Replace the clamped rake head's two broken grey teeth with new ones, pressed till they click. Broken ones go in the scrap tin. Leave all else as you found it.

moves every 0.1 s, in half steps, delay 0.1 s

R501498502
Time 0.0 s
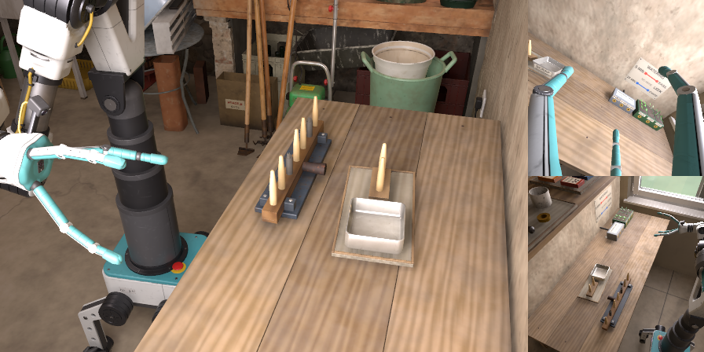C534 R449605397594522475475496403175t500404700i583548700m417548700e362649484

B495500500
B482500500
B470500500
B467500500
B476500500
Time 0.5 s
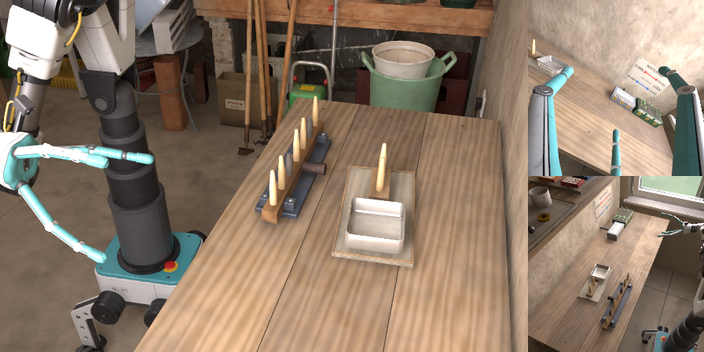C534 R439605399594521475475496403175t500404700i583548700m417548700e352649486

hold
hold
hold
hold
hold
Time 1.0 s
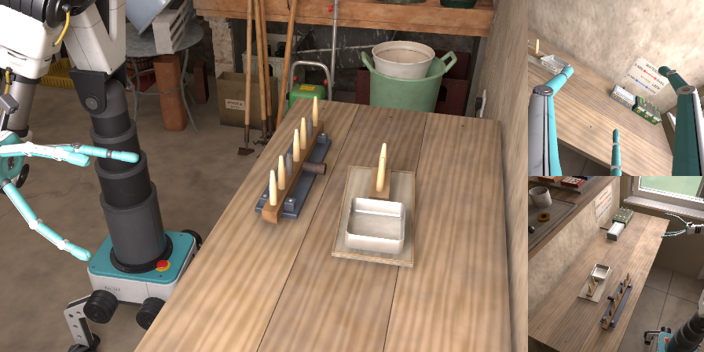C534 R437605400594522475475496403175t500404700i583548700m417548700e350649486

hold
hold
hold
R512502499495498504500t500502500i498499500m502499500
R526506495490496507500t500508500i493496500m507496500
R548514492483494515500t500512500i490494500m510494500
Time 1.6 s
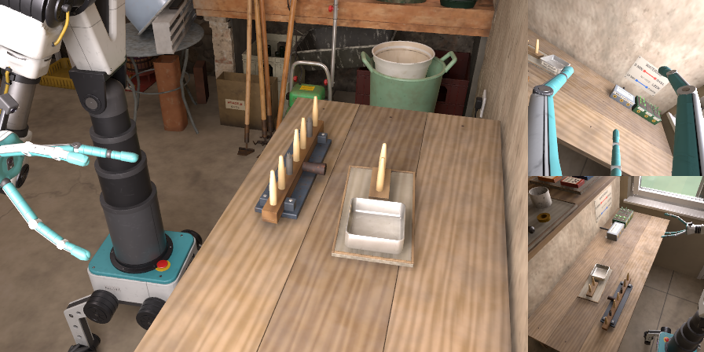C534 R438606400594522475476494403175t500405700i582547700m418547700e350649485

R566520489477492522500t500511500i490495500m510495500
R580524491470488527500t500511500i491495500m509495500
R588528495468486528500t500511500i491495500m509495500
R590528501468484528500t500511500i491494500m509494500
R591528505468482528500t500511500i491494500m509494500
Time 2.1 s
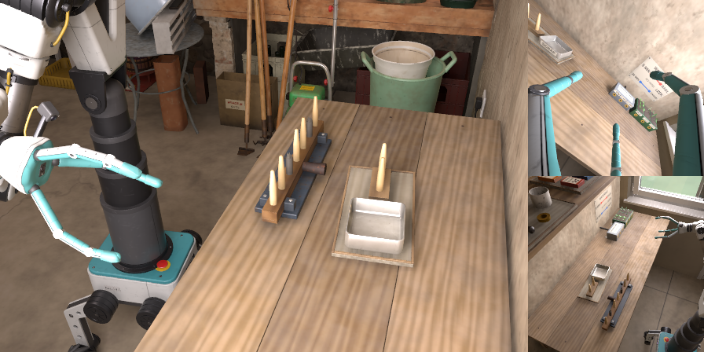C534 R453611398592533477486473405138t500425700i565538700m435538700e352647474

R590528511468482528500t500511500i491494500m510494500e521484437
R589528517467480526500t500511500i490495500m510495500e523484441
R589526524467480526500t500511500i490495500m510495500
R586524529467478526500t500511500i490495500m510494500
R583524536470478527500t500511500i490494500m510494500
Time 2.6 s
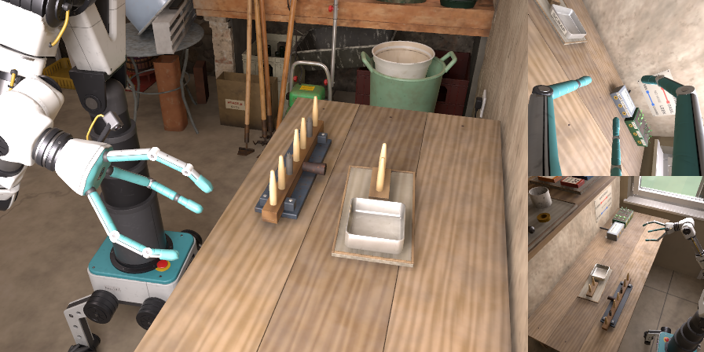C534 R472619401587546481507451413102t500443700i550529700m450529700e357643461

R581524540470476527500t500512500i490494500m510494500
R580522548472476526500t500512500i490494500m510494500
R578522552472474526500t500512500i490494500m510494500
R574522560473474525500t500512500i490494500m511494500
R572520564473472525500t500511500i489494500m511494500
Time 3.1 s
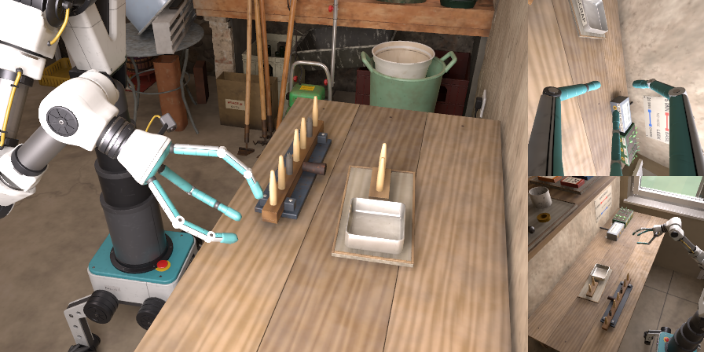C534 R489625410579559484533437429065t500463700i534520700m466520700e363636446

R566520570473470525500t500506500i495497500m505497500
R564518574473470525500t500503500i495497500m505497500
R559518581475468523500t500505499i495497499m505497499
R554516584478468524500t500510498i488493497m512493497
R548516589479466523500t500499500i499499500m500500499
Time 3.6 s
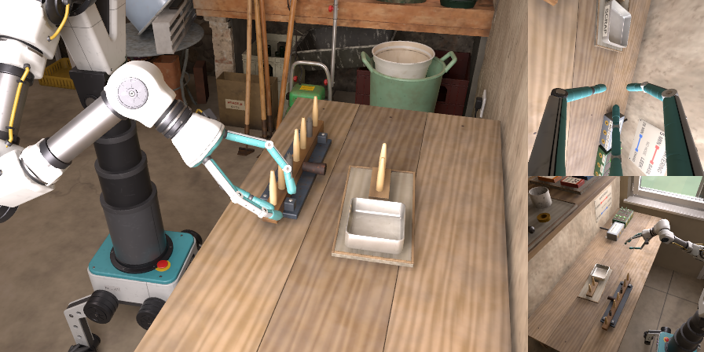C534 R503631425570570488558434452040t500474699i524514699m477513699e375625432

R544514594479466523500t500496501m497502501
R538514599479464523500
R533514602479464523500
R528514606481464521500i501501500e587490493
R523512609483464520500e592502507
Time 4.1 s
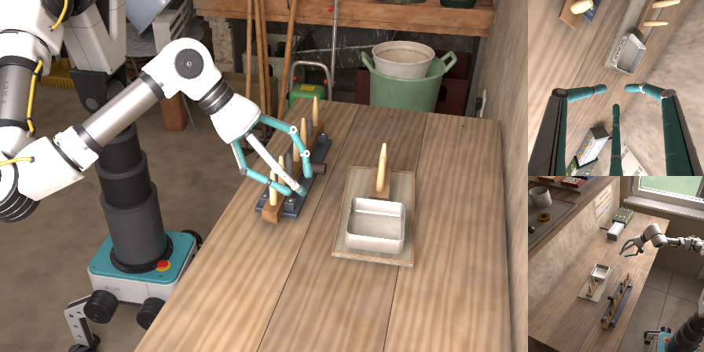C534 R511635445560580492577440480042t500472700i524513700m476514700e393618425

R518510613484462522500
R514508617484460522500
R506508620485460521500
R500508622487460519500
R492506625487460519500e583494526
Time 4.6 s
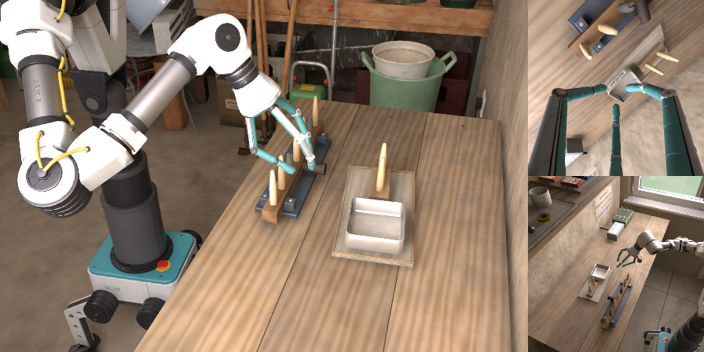C534 R514639470548588497587452510043t500472700i524514700m476514700e414620430

R488502623489460518500e581466510
R481502620489460518500e578440492
R479502610492464516500e571438492
R478502588495470514500e556448496
R483500565497480510500e539460496
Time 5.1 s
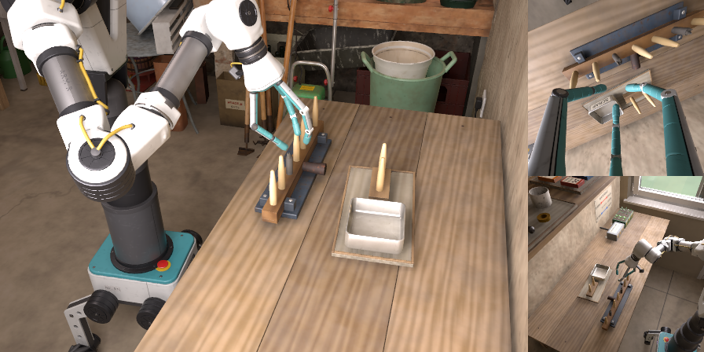C534 R510640495537593501586466539043t500472700i524514700m476514700e431611432

R489498535499488506500e518472494
R493498518
hold
hold
hold
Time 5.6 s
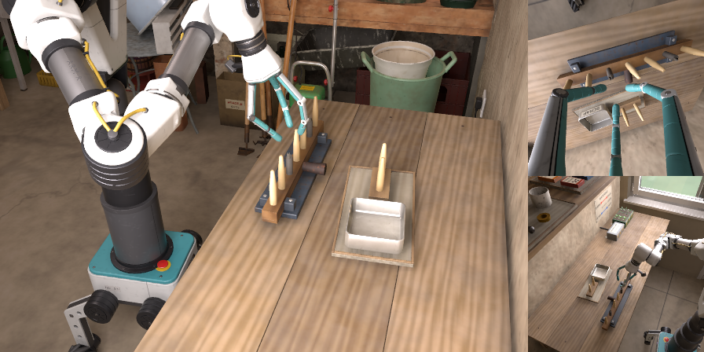C534 R508641501533594503584469545043t500472700i524514700m476514700e434608432

hold
hold
R500496503
R498496504
hold
R498496504
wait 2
R498512504t500506500i496497500m504497500
R495530504
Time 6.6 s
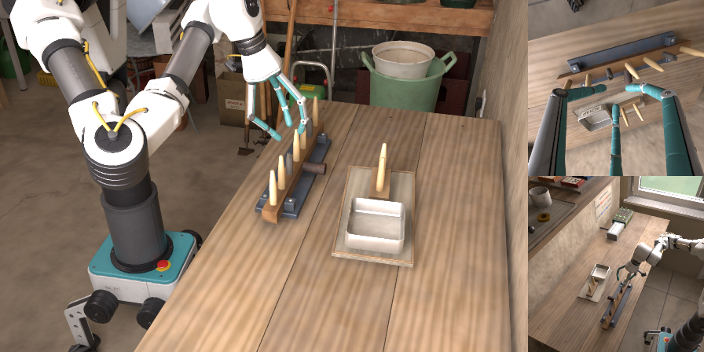C534 R508640502534594503584469545041t500474700i524514700m477513700e434608432

R495554504i496497500m504497500
R495570504t500508498i490494497m510494497
R497574502t500500499i499500500m501500500
R497570502t500498500
R500556503
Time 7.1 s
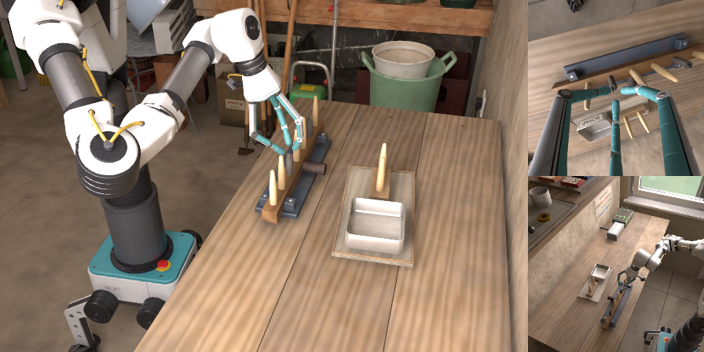C534 R508653502533594503584469545025t500481699i516509699m484509699e430612432

R500542503
R500524503
hold
hold
hold
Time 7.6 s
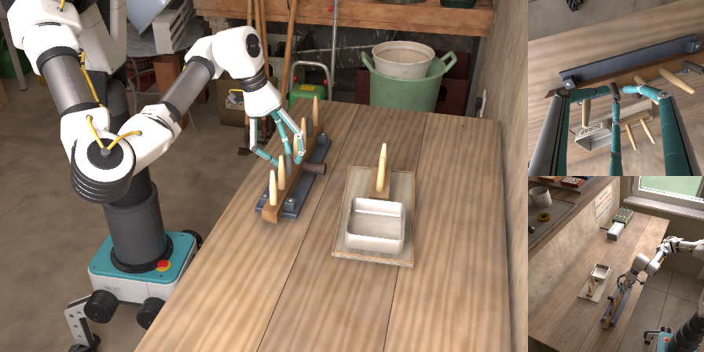C534 R508660502533594503584469545031t500478699i519511699m481511700e427615433

Rt500502500i498499500m502499500
Rt500508500i493496500m507496500
Rt500511500i490494500m510494500
Rt500507498i491495497m509495497
Rt500501500i499499500m501499500
Rt500508497i490494496m510494496
Rt500519493i476486489m524486489
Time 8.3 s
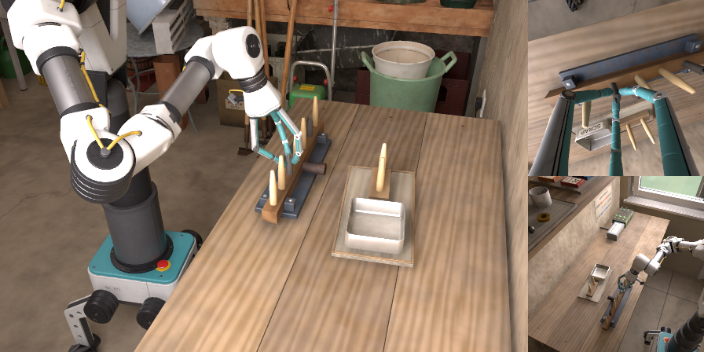C534 R508660502533594503584469545010t500489698i510506699m490506699e427615433

Rt500530487i463479480m537479480
Rt500529487i462478479m538478479
R500494503
R500490503t500527488
R500486503
R500480503
R497476502
R498474504
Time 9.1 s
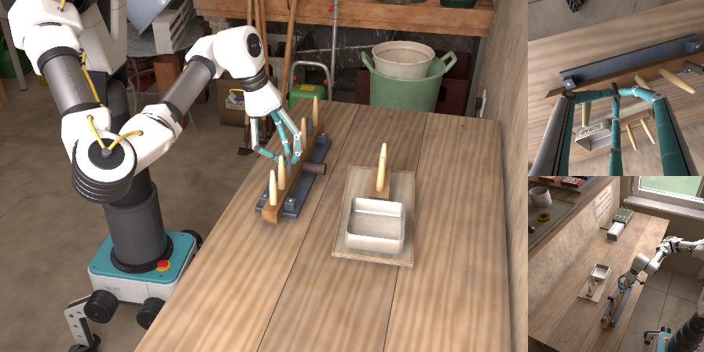C534 R508659502533594503584469545009t500489697i510505699m491505699e427615433

R497478502
hold
R498494501498500501500
hold
R500500503
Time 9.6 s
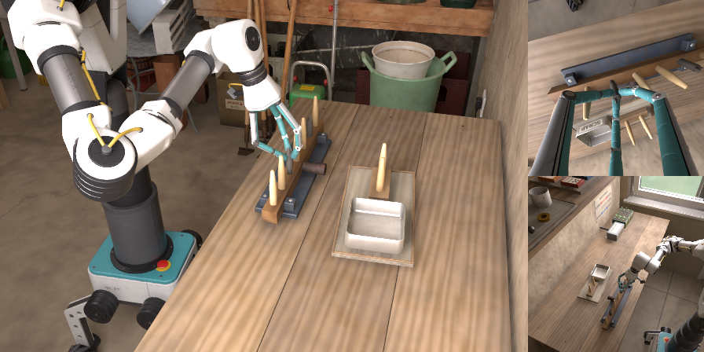C534 R508657502533594503584469545009t500490697i510506699m491506699e428614433

hold
R498492504t500524491i466481482m534481481
R497474502t500521492i468482483m532482482
R509452498t500520493i470483485m530483484
R528430492498500497500t500519494i471484486m529484485
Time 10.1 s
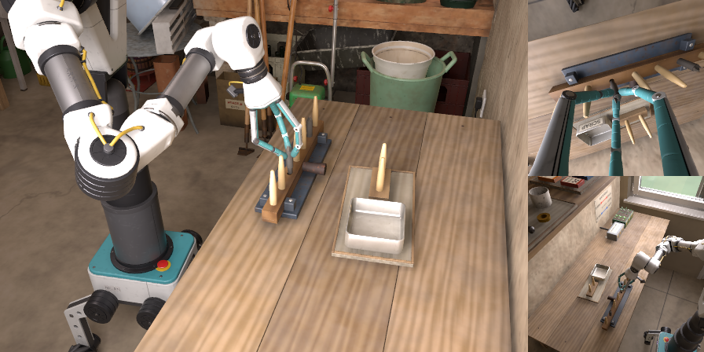C534 R508654502533594502584469545009t500490698i510506699m491506699e430613433

R552430472495500494500i472485486m528484485
R570444446493500490500t500518493m527485486
R578468420488500487500t500518493i473486487
R579484405485500483500
R575494400484500482500t500517494m526485487
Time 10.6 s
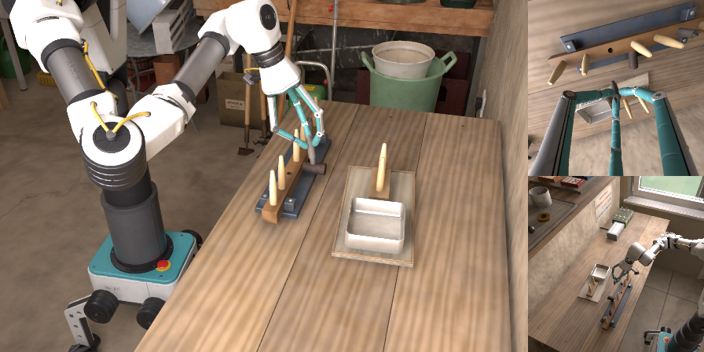C534 R522643489540592497582466547010t500489698i510506699m491506699e433607430

R576498397484500482500
R576500397486500481500i474486488m526486487e477478475
R576502397487500482500
R571510404488500484500
R565522413491500487500
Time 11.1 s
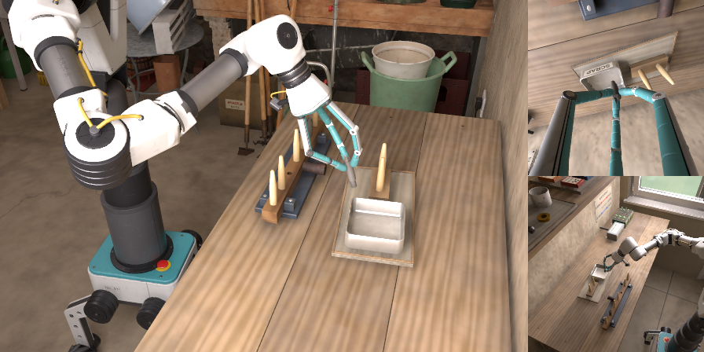C534 R540644466551585488577461551010t500489698i510506699m491506699e429603426

R554540428
R543558444
R530568460
R523572473499500498500
R514566485
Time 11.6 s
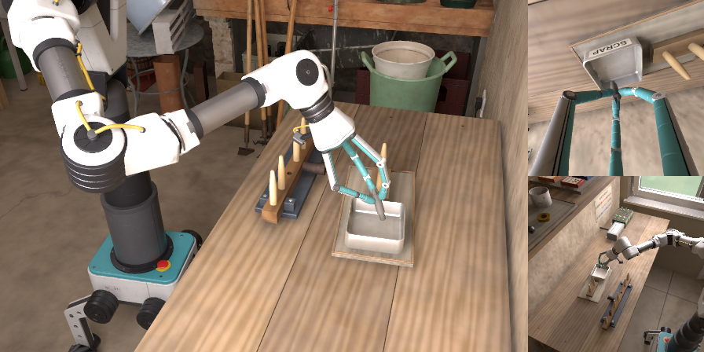C534 R550656454553584486576460552010t500489698i510506699m491506699e428606427

R507552492
R502534499
hold
hold
hold
